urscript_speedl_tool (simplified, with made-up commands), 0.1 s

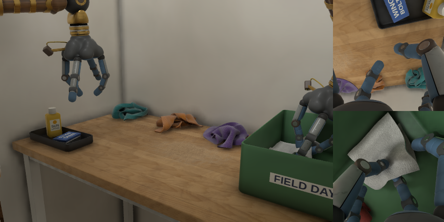R 395 291 744, -27 94 20, 78 34 -53, 8, tips 0 -12 180, 70 0 179, 0 15 181, -90 0 179. L -262 163 918, 4 100 7, -100 4 3, 36, tips 0 28 179, 146 0 158, 0 -28 179, -145 0 158. Base. Camera 339, 0 25 97, 100 0 0

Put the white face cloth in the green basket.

right: speedl(in_tool([0.004, 0.002, 0.005, 0.00, 0.00, 0.00]), a=5)
right: rq_move(255)
right: set_thumb([0.000, 0.000, 0.000])
right: set_index([0.000, 0.000, 0.000])
right: set_middle([0.000, 0.000, 0.000])
right: set_ring([0.000, 0.000, 0.000])
left: speedl(in_tool([0.000, 0.000, 0.000, 0.00, 0.00, 0.00]), a=5)
left: rq_move(208)
left: set_thumb([0.000, 0.000, 0.000])
left: set_index([0.000, 0.000, 0.000])
left: set_middle([0.000, 0.000, 0.000])
left: set_ring([0.000, 0.000, 0.000])
set_base([0.000, 0.000, 0.00])
